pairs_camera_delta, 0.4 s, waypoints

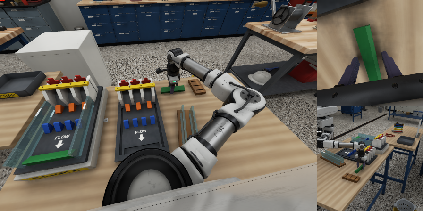R 81 -110 706, 0 62 78, -14 -78 61, 50. Base. Head -10 52. Camera 508, 0 -62 -78

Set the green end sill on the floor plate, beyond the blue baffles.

position x=+0 y=+2 z=+3 rotation rx=+0.1 ry=+0.0 rz=-0.1 grip=-40
